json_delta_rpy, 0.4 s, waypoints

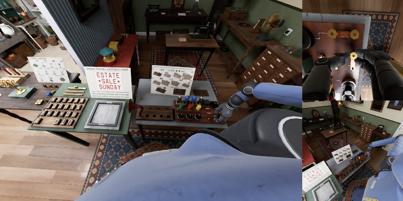R 289 -701 70, 0 0 -100, -91 41 1, 12, tips 0 -18 176, 15 16 178, -15 16 178. Base. Head -20 54. Camera 119 -36 876, 55 -19 -81, -34 -94 -1

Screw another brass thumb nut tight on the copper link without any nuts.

{"arm": {"position": {"x": -1.5, "y": -1.5, "z": 0.0}, "rotation": {"roll": -0.1, "pitch": 0.0, "yaw": -46.2}, "grip": 0.00, "thumb": {"thumb_x": 0.0, "thumb_y": 6.4, "thumb_z": -2.3}, "index": {"index_x": 0.0, "index_y": -3.7, "index_z": -1.3}, "middle": {"middle_x": 0.0, "middle_y": -5.5, "middle_z": -1.8}}}
